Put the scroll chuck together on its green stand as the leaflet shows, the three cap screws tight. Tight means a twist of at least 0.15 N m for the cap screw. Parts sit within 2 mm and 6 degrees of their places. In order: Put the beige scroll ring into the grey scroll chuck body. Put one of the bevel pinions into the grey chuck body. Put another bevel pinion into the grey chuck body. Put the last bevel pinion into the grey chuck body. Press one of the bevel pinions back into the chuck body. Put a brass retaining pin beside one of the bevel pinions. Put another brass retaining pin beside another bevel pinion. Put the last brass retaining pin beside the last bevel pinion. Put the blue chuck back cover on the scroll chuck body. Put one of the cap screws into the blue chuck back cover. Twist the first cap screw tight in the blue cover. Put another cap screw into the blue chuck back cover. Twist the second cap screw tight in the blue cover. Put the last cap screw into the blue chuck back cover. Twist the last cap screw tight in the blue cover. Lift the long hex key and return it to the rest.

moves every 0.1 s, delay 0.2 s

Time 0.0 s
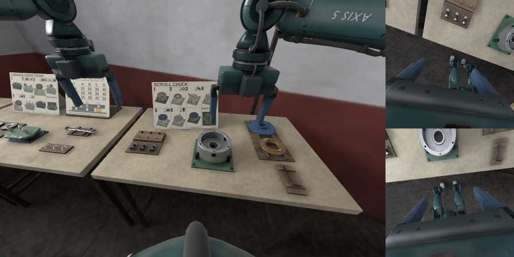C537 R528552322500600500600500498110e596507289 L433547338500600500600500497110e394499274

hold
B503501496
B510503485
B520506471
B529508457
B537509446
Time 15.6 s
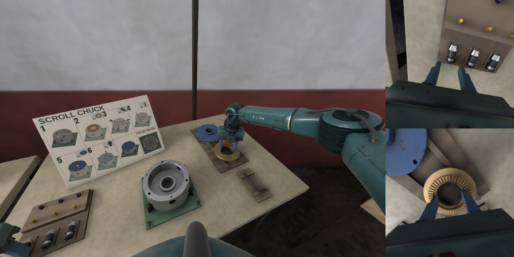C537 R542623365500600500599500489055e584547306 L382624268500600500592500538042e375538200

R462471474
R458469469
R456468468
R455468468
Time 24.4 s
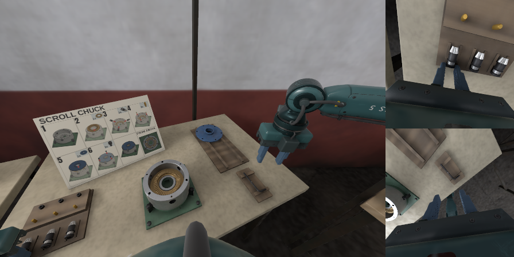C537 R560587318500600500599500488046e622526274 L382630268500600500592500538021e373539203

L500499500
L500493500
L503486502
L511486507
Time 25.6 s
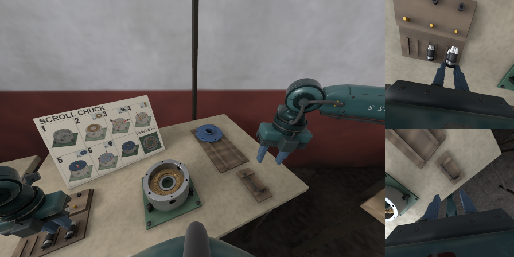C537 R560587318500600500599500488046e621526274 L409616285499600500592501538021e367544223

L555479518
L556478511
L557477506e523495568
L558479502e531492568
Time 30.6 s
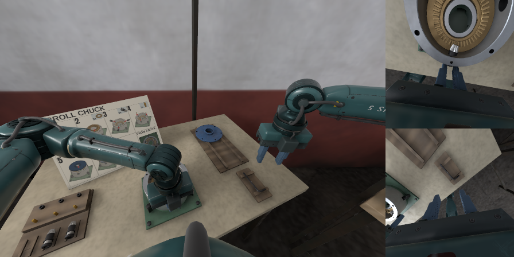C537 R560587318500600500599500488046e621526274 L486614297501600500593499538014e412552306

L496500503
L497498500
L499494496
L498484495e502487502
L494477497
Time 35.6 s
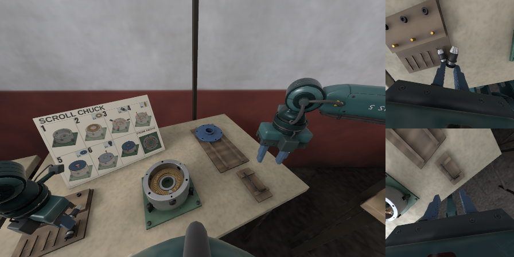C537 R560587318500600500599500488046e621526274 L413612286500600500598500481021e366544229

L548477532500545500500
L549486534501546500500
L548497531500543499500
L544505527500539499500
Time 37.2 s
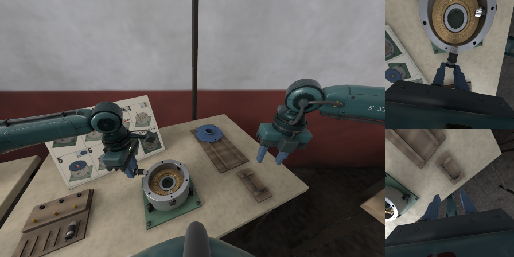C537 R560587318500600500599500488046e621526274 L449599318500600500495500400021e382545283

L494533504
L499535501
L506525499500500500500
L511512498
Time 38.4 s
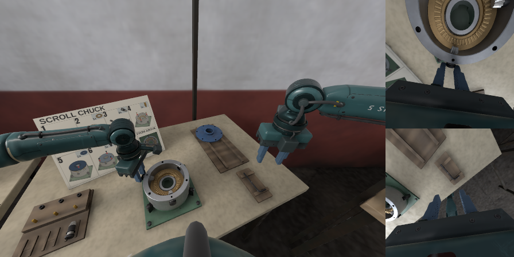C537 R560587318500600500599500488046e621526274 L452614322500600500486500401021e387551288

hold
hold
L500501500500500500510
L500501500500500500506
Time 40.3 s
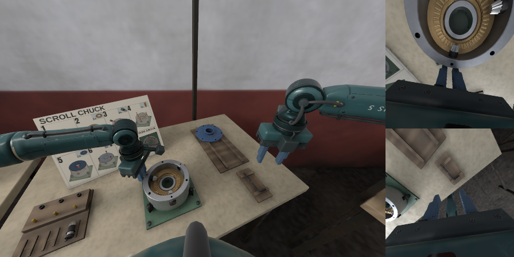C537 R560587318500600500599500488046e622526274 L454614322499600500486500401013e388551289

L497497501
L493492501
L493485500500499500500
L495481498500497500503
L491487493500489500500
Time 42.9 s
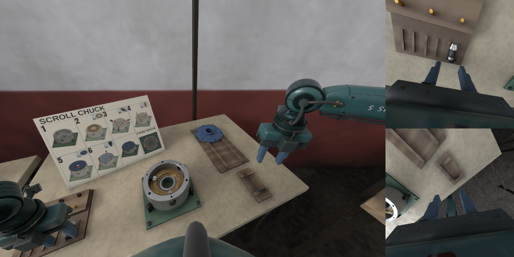C537 R560587318500600500599500488046e621526274 L407623279500600499592500540043e367542221

L499516500
L500513500
L501507500
L500502500
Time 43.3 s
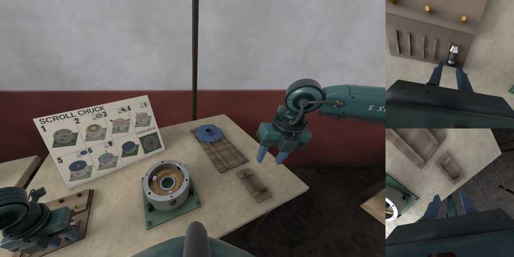C537 R560587318500600500599500488046e621526274 L407629279500600500592500538032e367542223

hold
L500500500500500500468
hold
hold
hold
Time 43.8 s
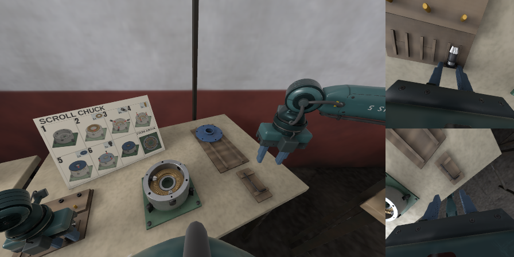C537 R560587318500600500599500488046e621526274 L407630279500600500592500538027e367542225

hold
hold
L500492500500501500500
L502485502500503500500
L508484507500511501500
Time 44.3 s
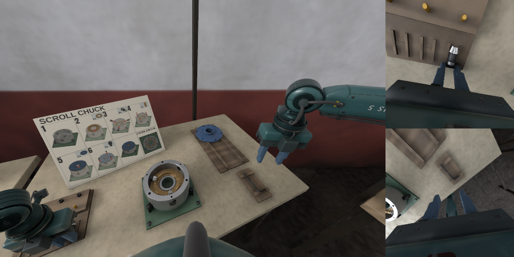C537 R560587318500600500599500488046e621526274 L407630279500600500592500538021e367542225

L515486512500521501500
L523484519500534500500
L530481525500544500500
L535479528500549500500
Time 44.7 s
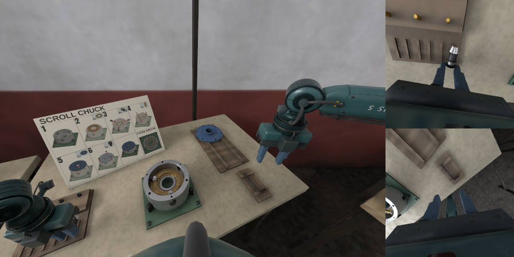C537 R560587318500600500599500488046e621526274 L411624282499600500598501522021e367543227

L536477529500551500500
L536477529500552500500
L536477529500552500500e513501555
L536477529500552500500e518497554
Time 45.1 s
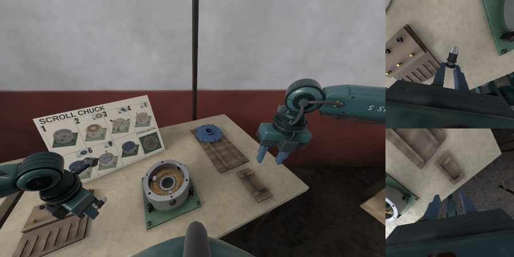C537 R560587318500600500599500488046e621526274 L425614294500600500587500451021e367547248

L536477529500552500500e521494551
L536478529500552500500e525493548
L536478529500552500500
L536481529500552499500
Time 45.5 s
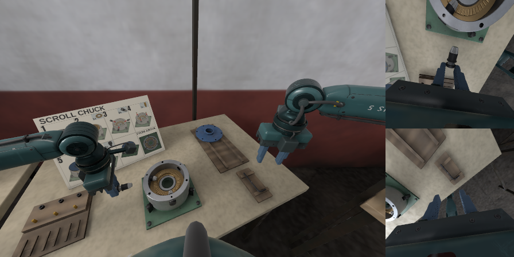C537 R560587318500600500599500488046e621526274 L443603308500600500517500401021e378546277

L536486529500552499500
L536492529501552500500
L536497529501552500500e534498530
L536505529500552499500e535500527
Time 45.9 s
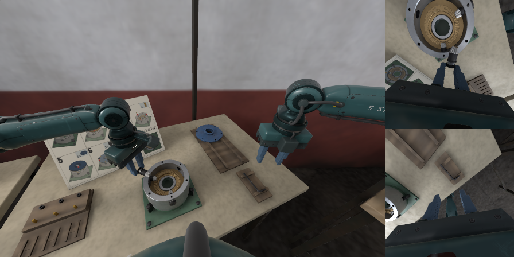C537 R560587318500600500599500488046e621526274 L459596321500600499441499419021e392545294

L535510528500551499500e535503524
L533513526501548499500e534504520
L529513524501543499500
L521510518501532500500
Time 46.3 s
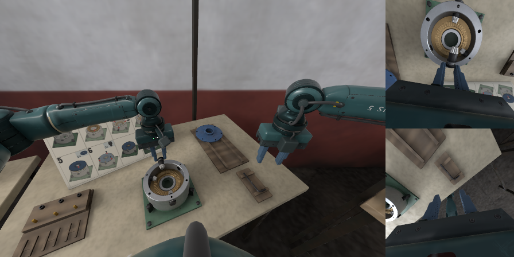C537 R560587318500600500599500488046e621526274 L475598333500600499401499484021e408545305

L513507512501521500500
L506504506501510499500
L502501501500503499500
hold
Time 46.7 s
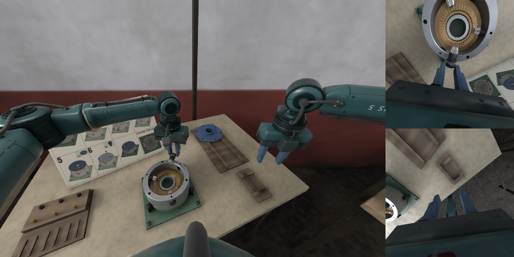C537 R560587318500600500599500488046e621526274 L483602340500600500404500527021e416547308

L499500500
L501499501500501500500
L509496503500507501500
L518491507500514501500
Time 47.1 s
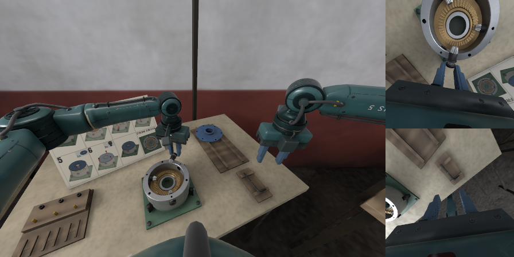C537 R560587318500600500599500488046e621526274 L483602340500600500404500528021e416547308

L527489510500520500500
L531493511500522500500
L525507509500518501500
L516522506500512500500
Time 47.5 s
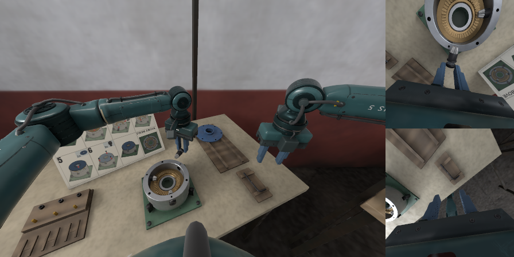C537 R560587318500600500599500488046e621526274 L494598344499600499415500553021e427545312

L507533503
L502535500e501514499
L497525496
L493512492
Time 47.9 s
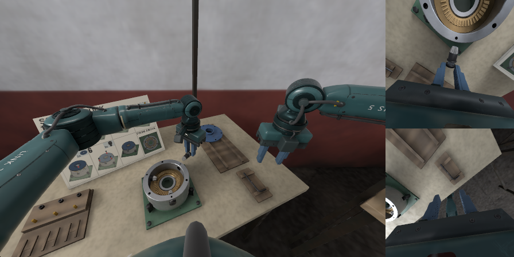C537 R560587318500600500599500488046e621526274 L498611346499600499422500562021e432551312

L491505488
L490501487
L491500488
L491499489
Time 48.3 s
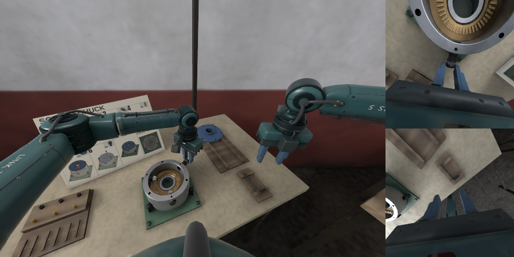C537 R560587318500600500599500488046e621526274 L495614342499600500421500562021e429552311

L492499489
L492500490
hold
hold
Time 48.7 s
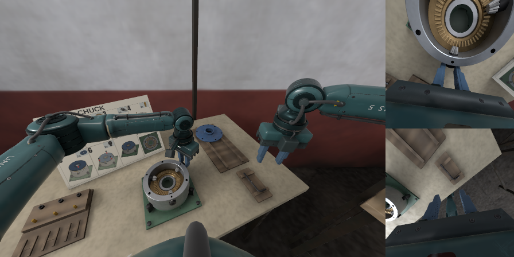C537 R560587318500600500599500488046e621526274 L492614337499600500421500562021e423553310

hold
L499501499500501500510
L499501499500501500506
hold
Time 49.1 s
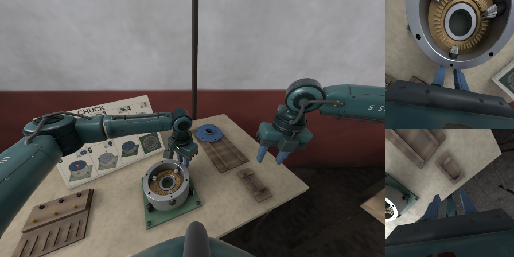C537 R560587318500600500599500488046e621526274 L491614337499600500421500562021e422553310

hold
L501500501
L503500504
L504500505500500500486
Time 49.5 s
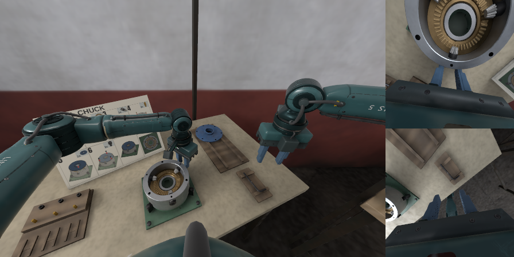C537 R560587318500600500599500488046e621526274 L491614337500600500422500562027e421553310

hold
hold
hold
L499500499
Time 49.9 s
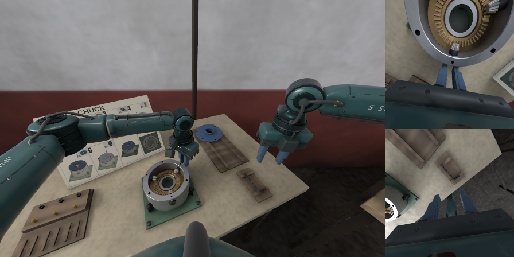C537 R560587318500600500599500488046e621526274 L492614338499600500422500562013e423553310

L497500496
L496500496
hold
L498500498
hold
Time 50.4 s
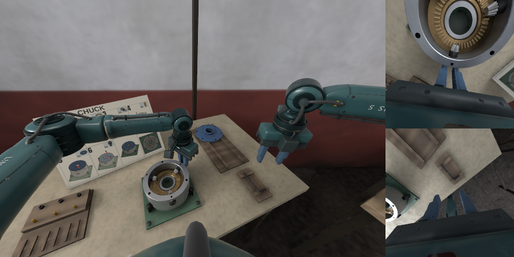C537 R560587318500600500599500488046e621526274 L491614337500600500422500562013e422553310

hold
L501497502
L504492505
L504481505
L501474502
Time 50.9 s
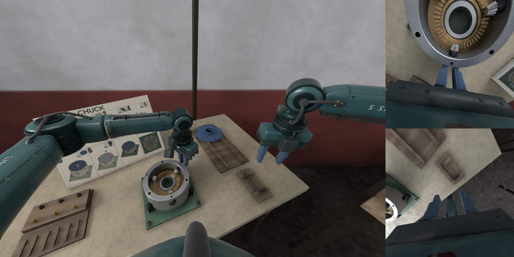C537 R560587318500600500599500488046e621526274 L492613338500600500422500562013e422553310

L500476500
L500482499500498500500
L500489497500491501500
L500493494500483500500e499494500
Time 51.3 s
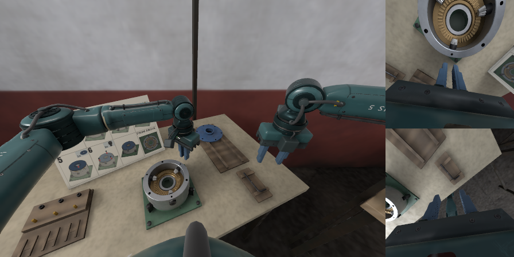C537 R560587318500600500599500488046e621526274 L492603338500600500422500562013e423548311

L499497489500472500500e496496499
L497500485500461500500e493499498
L497501483500453500500e493500498
L498501482500448500500
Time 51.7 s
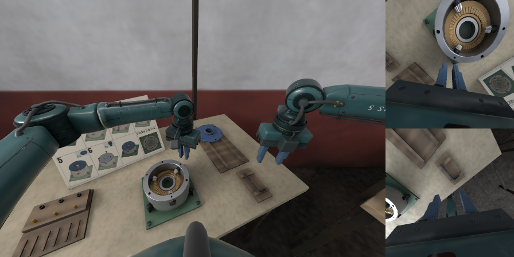C537 R560587318500600500599500488046e621526274 L492601335499600500406499533013e422546310

L498501481500447500500
L497501480500446500500
L497501480500446500500
L498501480500447500500e495500498
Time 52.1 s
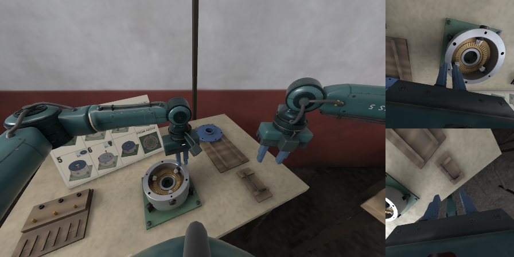C537 R560587318500600500599500488046e621526274 L491601327500600500410500457013e419546309

L498501481500447501500e497498499
L497501481500446500500e495500498
L497501480500446500500e495502498
L497500480499446500500e495502498
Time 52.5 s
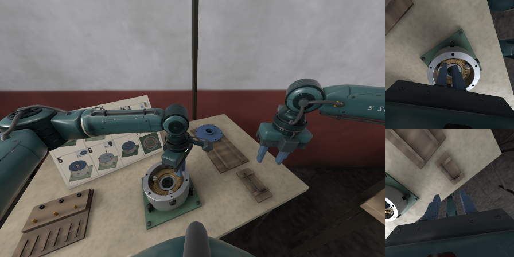C537 R560587318500600500599500488046e621526274 L490602317500600501479500402013e415547308

L498501481499446500500e498501499
L498501481500447500500
L498501480500447500500
L497500480500447500500
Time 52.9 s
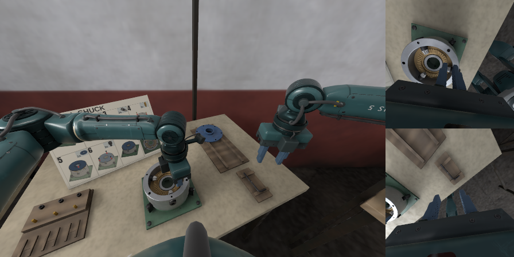C537 R560587318500600500599500488046e621525274 L489602309500600500548500412013e414547308

L497501480500446500500
L498501481500447500500
L498501483499451500500
L498501484499456500500
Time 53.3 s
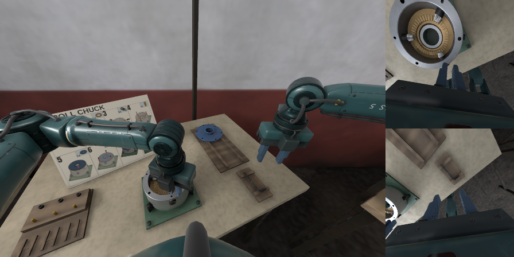C537 R560586318500600500599500488046e621526274 L488602301500600501597501475013e413549307

L498500488500467500500e499498500
L499500492500479500500
L500500496500489500500
hold
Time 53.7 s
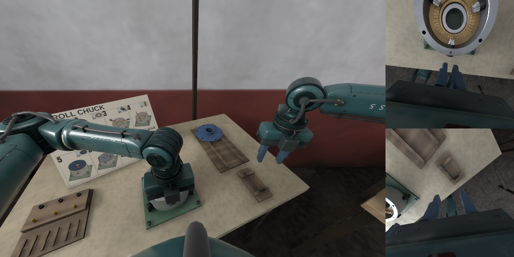C537 R560586318500600500599500488046e621526274 L487602295500600500595500532013e413549307

hold
L500509500
L500518500
L499523500
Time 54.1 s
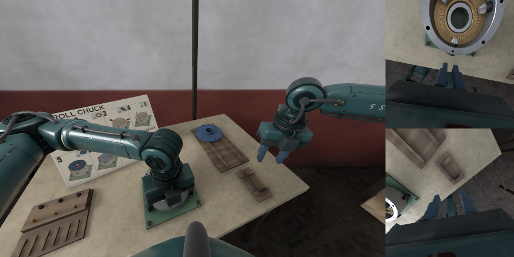C537 R560586318500600500599500488046e621526274 L487602294500600500593500537013e413549307

L499524500
L499518502
L498511504
L498505505
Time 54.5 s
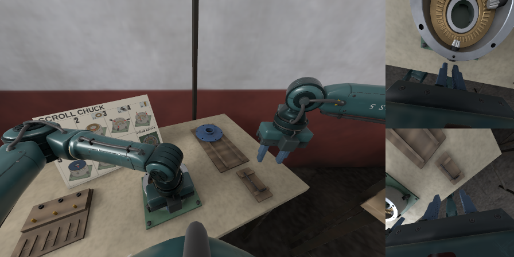C537 R560586318500600500599500488046e621526274 L487612294500600500593500537013e413555306

L498501506
hold
L500498502
L500498501
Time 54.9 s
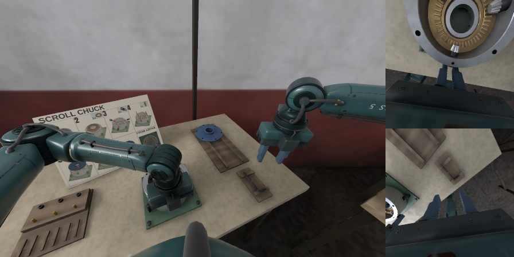C537 R560586318500600500599500488046e621526274 L486614296500600500593500537013e412556306

L499498501
L499499502
L499499503
hold
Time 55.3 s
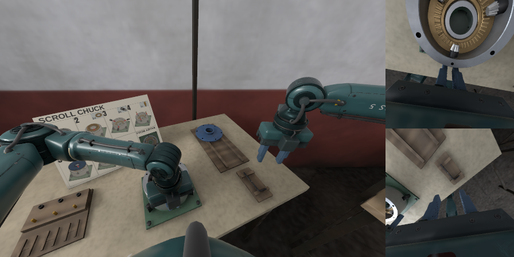C537 R560586318500600500599500488046e621526274 L485613297500600500593500537013e411556306

hold
L501497498
L502493494
L500485494
L496478498
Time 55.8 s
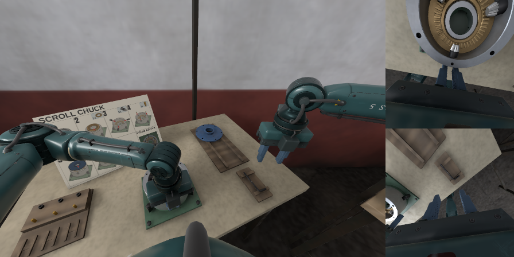C537 R560586318500600500599500488046e621526274 L486612296500600500593500537013e412555306

L485481499
L472488499
L457491499
L447492499e446490461
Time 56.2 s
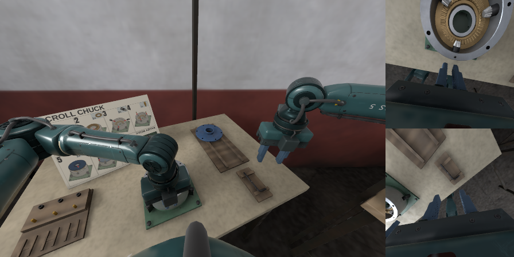C537 R560586318500600500599500488046e621526274 L483605295500600500593500537013e409552305

L441495498e441491448
L439498498500500500503e446494438
L439503498e453494432
L440508498
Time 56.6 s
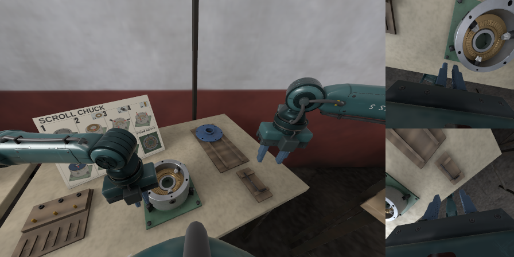C537 R560587318500600500599500488046e621526274 L461602294500600500593500537013e386548288

L440511498
L440513498500500501504
L440515498
L440516498500500501503
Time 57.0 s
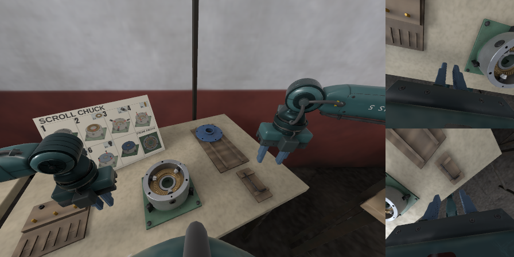C537 R560587318500600500599500488046e621526274 L435605294501600500593499537016e369547257

L440516499
L440515499
L441515498
L442515498500500501504e502497477
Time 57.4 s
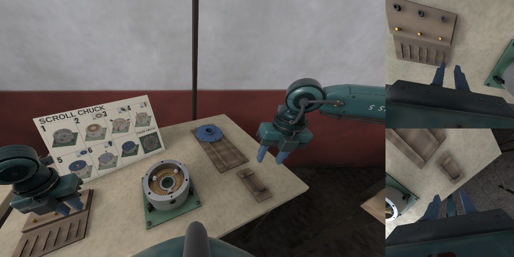C537 R560587318500600500599500488046e621526274 L405613293500600500593500537023e366543228

L446514498
L452512499
L465509498
L478505499
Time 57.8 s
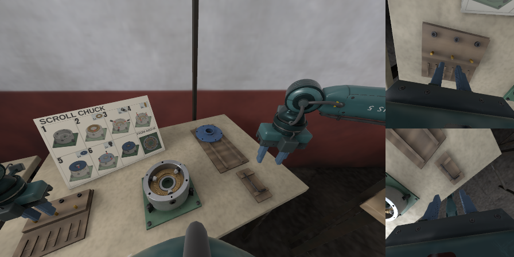C537 R560587318500600500599500488046e621526274 L383619292500600500593500537027e367543222

L490502500
L497501501
hold
hold
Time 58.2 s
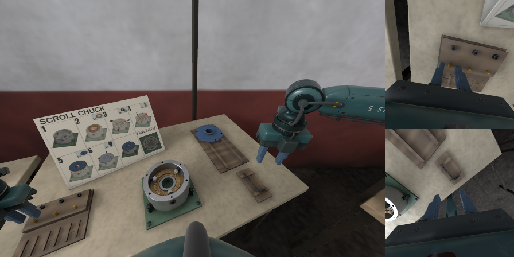C537 R560588318500600500599500488046e621526274 L372622291500600500593500537027e368542221

L501505500500500500494
L502511499499500500490
L501512499
L500510500
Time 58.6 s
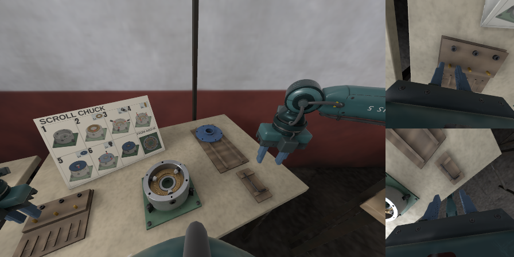C537 R560587318500600500599500488046e621526274 L372623291500600500593500537027e367542221

L500506500
hold
hold
L500500500500500500483
